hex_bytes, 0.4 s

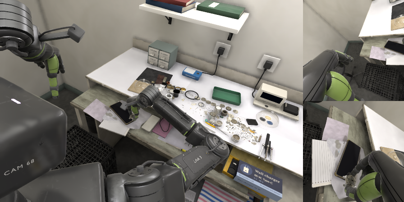R -45 648 610, 0 100 -2, -55 1 83, 12, tips 15 27 124, 15 66 125, 7 44 69, -10 41 62, -22 40 56. L -243 321 422, 0 100 0, 25 0 -97, 96, tips 15 12 123, 21 -106 124, 4 -106 125, -13 -107 122, -28 -104 102. Camera 1544, 5 67 74, 100 -7 0

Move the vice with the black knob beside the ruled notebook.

A789469347FF7F986AFFF8008008008008008008008008008008008008008008007FC7FE801800800800000800800800800800800800800800800800800800800800
